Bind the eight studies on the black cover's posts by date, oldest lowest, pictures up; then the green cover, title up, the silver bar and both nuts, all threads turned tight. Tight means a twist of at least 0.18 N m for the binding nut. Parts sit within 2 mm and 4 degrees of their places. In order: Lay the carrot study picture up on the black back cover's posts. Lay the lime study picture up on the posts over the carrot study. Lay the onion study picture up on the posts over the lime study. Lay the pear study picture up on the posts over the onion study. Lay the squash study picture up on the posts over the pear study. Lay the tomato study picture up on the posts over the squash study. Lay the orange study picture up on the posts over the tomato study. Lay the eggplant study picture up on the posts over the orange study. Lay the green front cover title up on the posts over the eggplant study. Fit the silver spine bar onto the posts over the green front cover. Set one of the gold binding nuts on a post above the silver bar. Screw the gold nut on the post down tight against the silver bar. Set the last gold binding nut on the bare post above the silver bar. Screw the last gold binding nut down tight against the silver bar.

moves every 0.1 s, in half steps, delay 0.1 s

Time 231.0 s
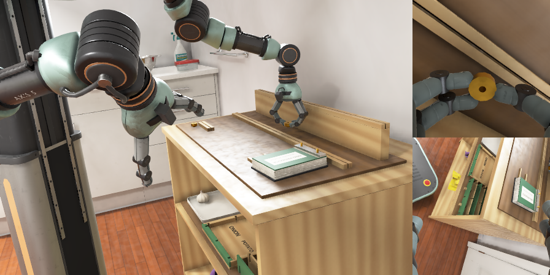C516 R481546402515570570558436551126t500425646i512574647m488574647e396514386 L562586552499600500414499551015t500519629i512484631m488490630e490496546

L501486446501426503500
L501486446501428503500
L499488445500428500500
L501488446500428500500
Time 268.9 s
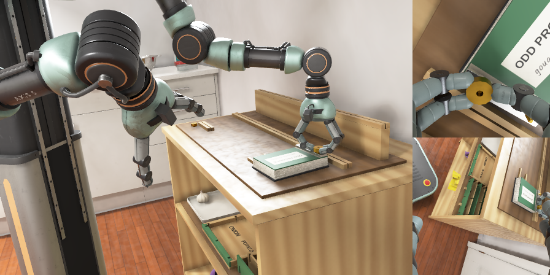C516 R481546402515570570558436551126t500425646i512574647m488574647e396514386 L565586484499600500430500571014t500517629i512485630m488486630e491510506

L496496500500558500500
L497496501500556500500
L497496501500556500500
L496496500500556500500
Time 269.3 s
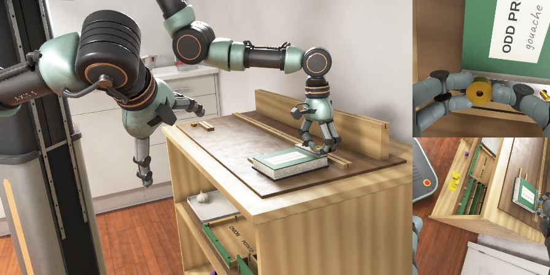C516 R481546402515570570558436551126t500425646i512574647m488574647e396514386 L565586484499600500466500594014t500517629i512485630m488486630e491510506

L496496500500556500500
L496496498500558500500
L496496500500556500500
L496496500501556498500
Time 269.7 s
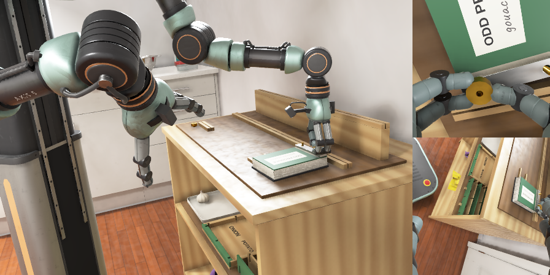C516 R481546402515570570558436551126t500425646i512574647m488574647e396514386 L565586484499600500507500600014t500517628i512485630m488486630e491510505

L497496501501556498500
L497496501500554500500
L497496501500542500500
L497496501500528500500
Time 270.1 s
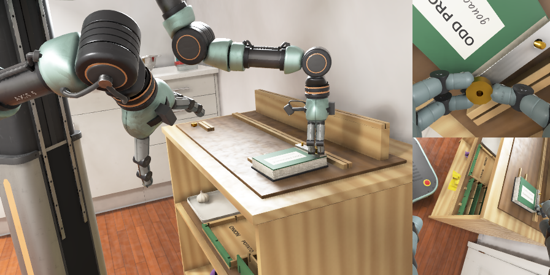C516 R481546402515570570558436551126t500425646i512574647m488574647e396514386 L565586484499600500545500589014t500517628i512485630m488486630e491510505

L497496501500520500500
L496496500500518500500
L496496500501518498500
L496496500501520498500
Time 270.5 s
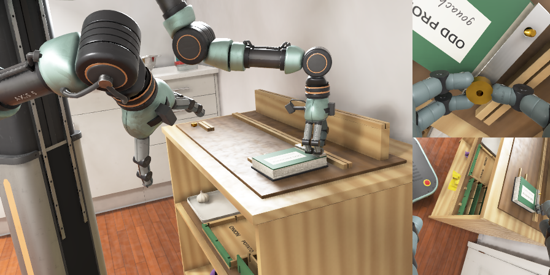C516 R481546402515570570558436551126t500425646i512574647m488574647e396514386 L565586484499600501558500582014t500517628i512485630m488486630e491510505

L497496501500520500500
L497496501500518500500
L497496501500518500500
L497496501500520500500
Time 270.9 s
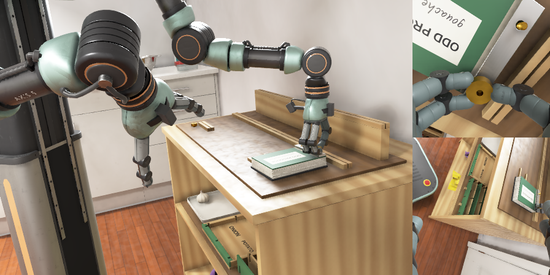C516 R481546402515570570558436551126t500425646i512574647m488574647e396514386 L565586484500600501568500573014t500517628i512485630m488487630e491510505

L497498501500500500500
hold
hold
hold
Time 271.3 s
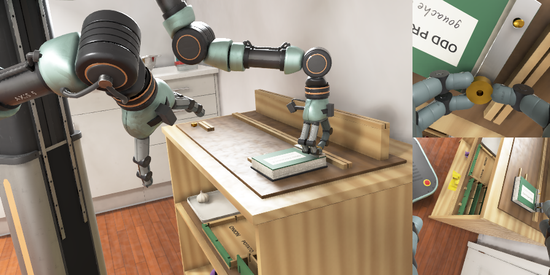C516 R481546402515570570558436551126t500425646i512574647m488574647e396514386 L565587484499600501569500572014t500517628i512485630m488487630e491510505

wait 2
L496496500498508499500t500487493i500512493m500509495
L496498500497518497500i500513493
L496498500499534497500t500486493m500510495
L496496500500548500500
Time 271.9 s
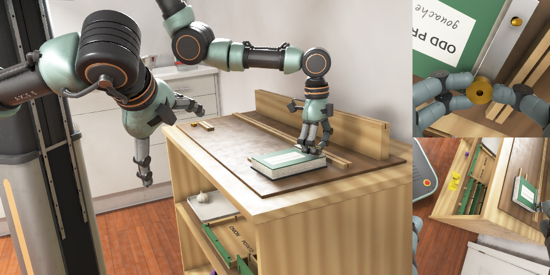C516 R481546402515570570558436551126t500425646i512574647m488574647e396514386 L565587484501600500578500562013t500516628i512485630m488487630e490510506

L497496503500544500500
L497498503500532500500
L497498501500518500500
hold
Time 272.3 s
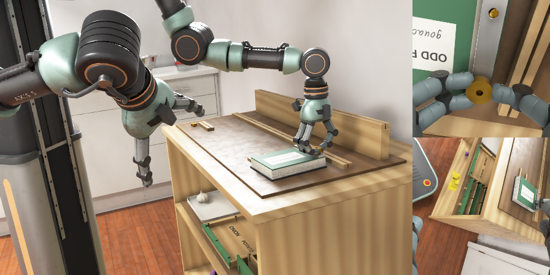C516 R481546402515570570558436551126t500425646i512574647m488574647e396514386 L565587484500600500591500542013t500516629i512485630m488487630e490510506

hold
L497496501498506499500
L497496501498510499500
L497496503500518500500
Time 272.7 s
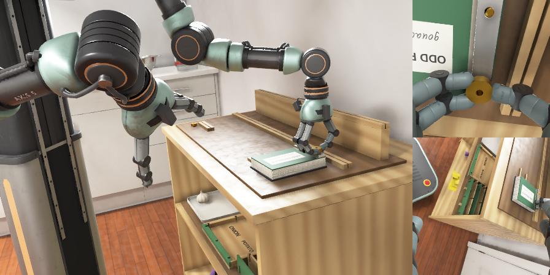C516 R481546402515570570558436551126t500425646i512574647m488574647e396514386 L565587484500600499592500539013t500516629i512485630m488487630e490510506

L497496503500524500500
L497496501500524500500
L497498501500518500500
L497498501500510500500
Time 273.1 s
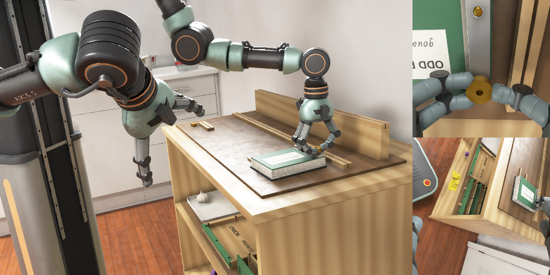C516 R481546402515570570558436551126t500425646i512574647m488574647e396514386 L565587484500600500597500526013t500516629i512485630m488487630e490510506

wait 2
Lt500493496i500507496m500505497
Lt500500501i500501500m500501500
Lt500502500i500499500m500499500
Lt500503500i500498500m500497500
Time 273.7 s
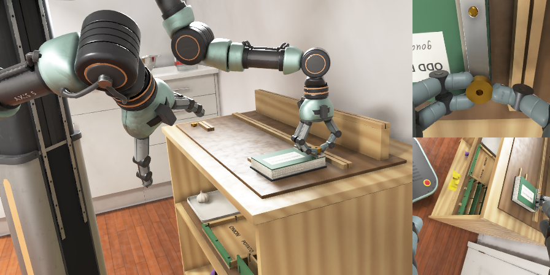C516 R481546402515570570558436551126t500425646i512574647m488574647e396514386 L565586484500600500597500524016t500518630i512483631m488486630e490510506

Lt500503499i500497499m500496499
Lt500504500i500496500m500494500
Lt500503500i500496500m500494500
Lt500501500i500498500m500494500
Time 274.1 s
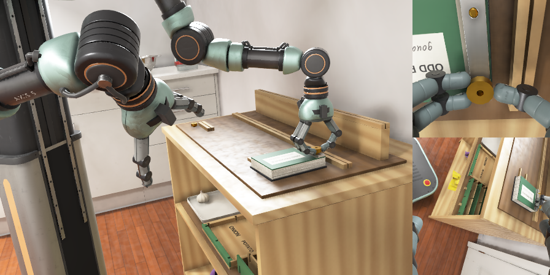C516 R481546402515570570558436551126t500425646i512574647m488574647e396514386 L565587484500600500597500523023t500522629i512480630m488482630e490510506

Li500499500m500498500
hold
hold
hold
L493470510t500506500i500495500m500495500
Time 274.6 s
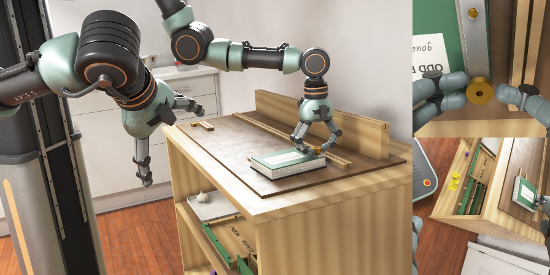C516 R481546402515570570558436551126t500425646i512574647m488574647e396514386 L565587484500600500597500523026t500522629i512479630m488479630e490510506

L487446527500494500500
L468450565500484500500
L452470599499474502500
L442486617498472504500
